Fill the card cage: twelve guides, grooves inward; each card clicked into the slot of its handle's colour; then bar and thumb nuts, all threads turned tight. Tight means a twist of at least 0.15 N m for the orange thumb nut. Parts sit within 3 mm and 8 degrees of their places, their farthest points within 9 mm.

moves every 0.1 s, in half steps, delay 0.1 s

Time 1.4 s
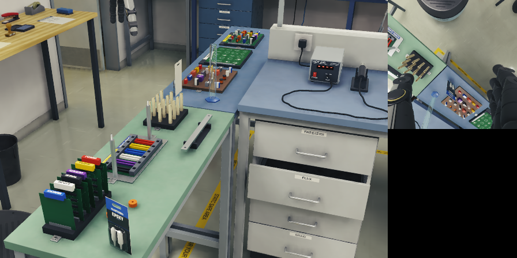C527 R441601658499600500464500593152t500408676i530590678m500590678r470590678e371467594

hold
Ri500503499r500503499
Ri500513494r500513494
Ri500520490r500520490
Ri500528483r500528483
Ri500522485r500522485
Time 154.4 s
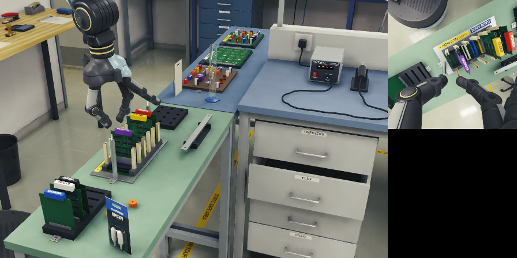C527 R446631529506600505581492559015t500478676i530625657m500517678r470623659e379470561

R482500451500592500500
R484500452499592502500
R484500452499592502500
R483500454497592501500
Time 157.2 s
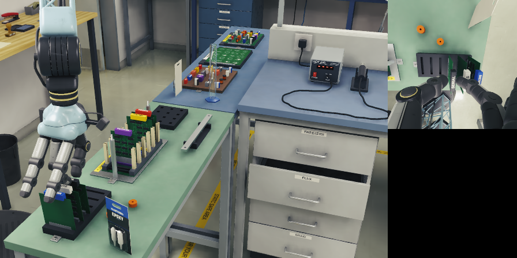C527 R429643481497600493467493406014t500479676i530625657m500517678r470623659e410492566

R516506504m500502501
R513506509t500502500m500500501r500502498
R507506508t500505500m500496501
R501506503t500505500m500495500
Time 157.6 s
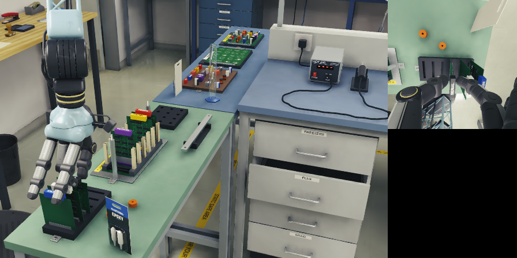C527 R432644482497600493467493406014t500480676i530625657m500517678r470623659e412493566

Rt500505500m500494500
Rt500505498m500491496r500502498
Rt500516493i500497503m500474487r500499500
Rt500526486i500493506m500459475r500496503
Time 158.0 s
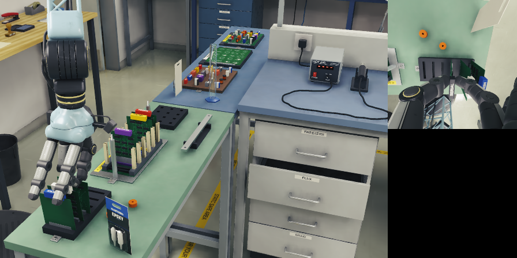C527 R432645482497600493467493406007t500483676i530625657m500514678r470622660e412494566

R500498500t500530483i500491508m500456470r500493505
R500486500i500492506m500456471r500494504e497496510
R500470500t500529484i500492506r500496503e492488516
R501446503i500493505r500499500e479476523
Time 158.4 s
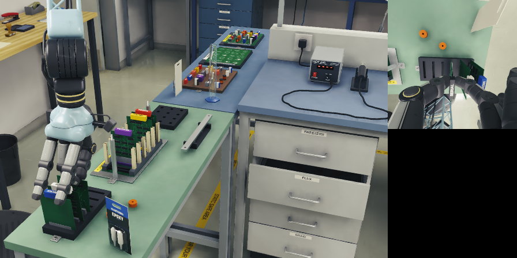C527 R432643482497600493467493406004t500485675i530613667m500513678r470608670e412494567

R502424505r500501499e467466530
R504410511e459460538
R508406520e456460543
R513412531e456464547
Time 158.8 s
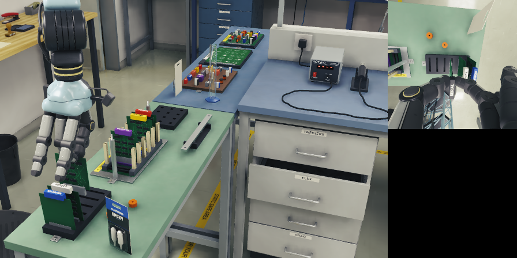C527 R432627483498600493467493406004t500485675i530606671m500513678r470604673e405487573

R517420542e457468550
R522430555502500501500
R526442564
R530456575
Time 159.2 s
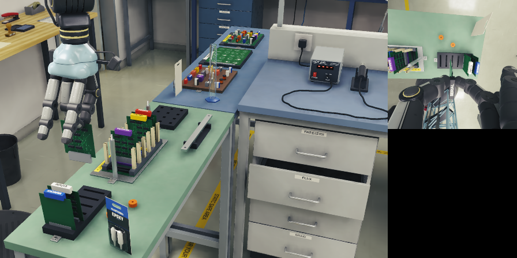C527 R436611493498600494467493406004t500485675i530606672m500513678r470603673e395479584

R534466584501500503500
R538476590
R539484593502500501500
R536496594
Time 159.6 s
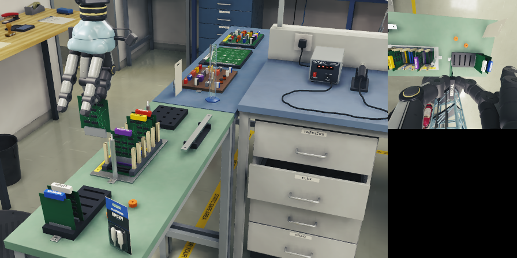C527 R444604511497600493467493406004t500485675i530606672m500513678r470603673e388476595

R535508591502500501500
R531532576
R523554556e525524530
R513572533e538530517
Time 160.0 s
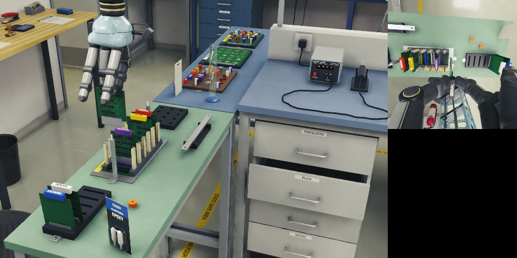C527 R451608529496600494467493406004t500485675i530606672m500513678r470603673e386476605

R504578513e544530502
R499568502e538526495
R499550497
R500530500
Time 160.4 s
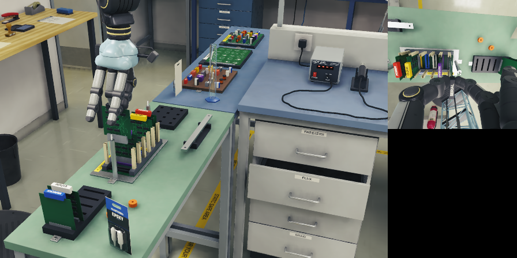C527 R452623532496600494467493406004t500485675i530606672m500513678r470603673e395483607

R500516500
R500506500
R497502501
hold
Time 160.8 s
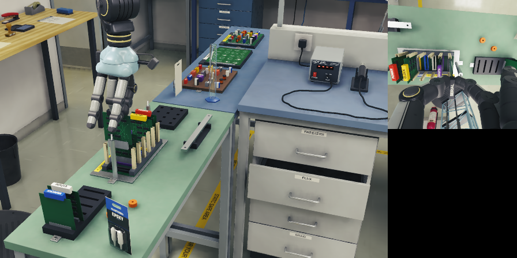C527 R452626532496600494467493406004t500485675i530606672m500513678r470603673e397485606

hold
R503504499
R503512499502500501500
R503520499
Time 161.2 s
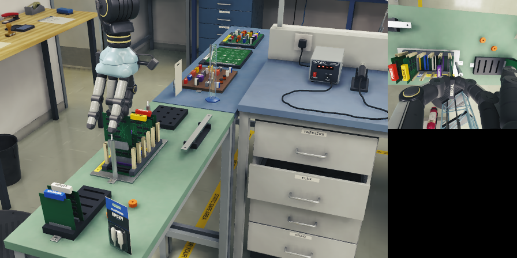C527 R452627532496600495467494406004t500485675i530606672m500513678r470603673e397485606

R500522500
R500530500
R500540500
R500546500
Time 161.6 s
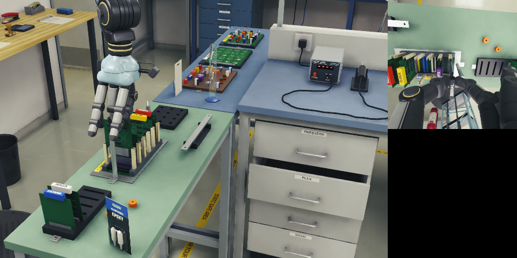C527 R452633532496600495467494406004t500485675i530606672m500513678r470603673e401487605

R500544500t500526486i500502499m500458474r500504497
R497536501t500521489i500501499m500465480
R500528500t500514494m500476489r500503498
R500516500t500505498i500499500m500491497r500502499
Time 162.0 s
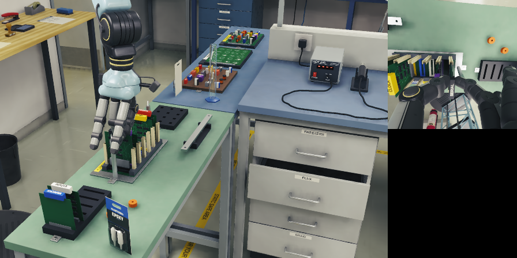C527 R452642532496600495467494406004t500485675i530606671m500513678r470602674e406491603

R500510500t500500499i500498501m500499500r500502499
Rt500499500i500496503m500500499
R501506503
Rt500498500i500498501m500499499
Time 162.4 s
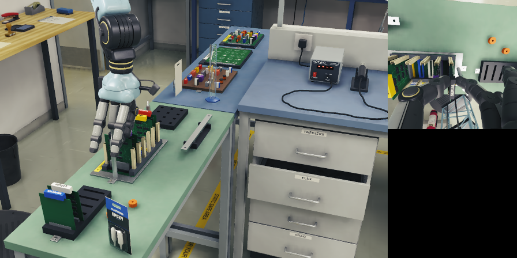C527 R452643531496600496466494406007t500485674i530605672m500516678r470603673e407492602

Rt500495501i500504497m500501500r500503498
R501502503t500494501m500501499
R501490503498500499500
R501478503496500498500t500493502
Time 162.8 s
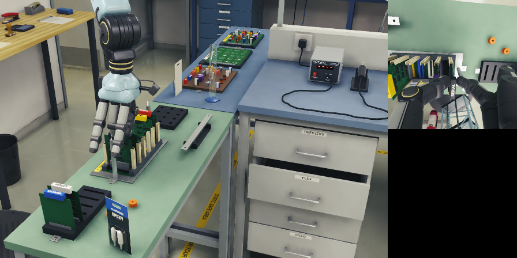C527 R452643531496600495466494406009t500484674i530602674m500518678r470604673e407492602

R498472495t500493502
R493478483t500497501i500507495r500504498
R492492476t500501500i500510494r500508495
R493504479i500516489m500501501r500514490
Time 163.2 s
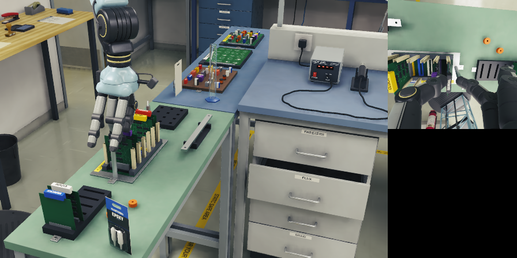C527 R451639529497600494466493406015t500478676i530602674m500517677r470605672e404490603

R496516489r500510493
R498524495i500515488r500508494
R498518499t500499501r500507494
R496516500497500501500i500505496r500506495
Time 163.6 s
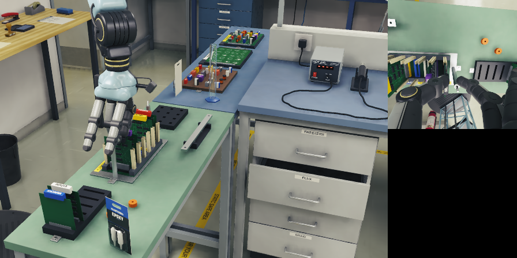C527 R451640527498600495466494406012t500483674i530618663m500519678r470617664e406490600

Rt500496503i500505496r500505496
Rr500505496
Rt500495504
Rt500494504
